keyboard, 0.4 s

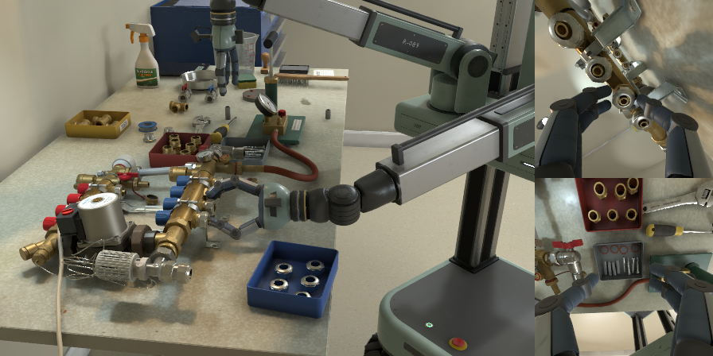R -104 409 1390, 1 100 0, 14 0 99, 70, tips 0 -44 144, 12 43 145, -12 43 145. L -106 533 984, -99 7 11, -1 77 -64, 34, tips 0 26 146, 12 -25 146, -12 -25 146. Camera 1361, 0 43 90, 100 1 0

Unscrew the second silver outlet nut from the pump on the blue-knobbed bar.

R> x1 L> x6 thumb 0 -5 0 index 0 5 1 middle 0 4 0
